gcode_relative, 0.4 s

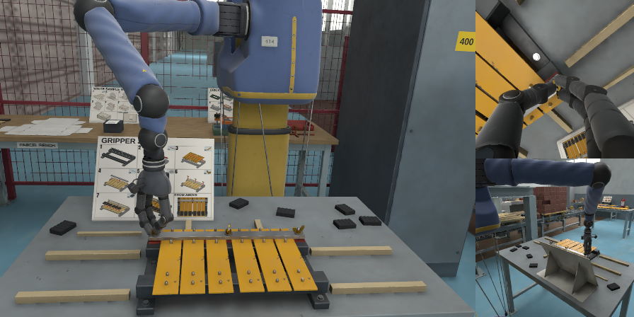R 730 -502 97, 0 0 -100, -74 -68 0, 0, tips 0 -8 173, 15 7 177, -15 17 177. Base. Camera 1698 -451 607, -94 17 -30, 17 98 5

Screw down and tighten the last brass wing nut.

G91 G1 X-1.0 Y-1.7 Z-0.1 A-0.1 B0.3 C-39.0 S0.0
M100 (index) 0.0 1.5 1.5
M100 (middle) 0.0 -2.1 -1.3
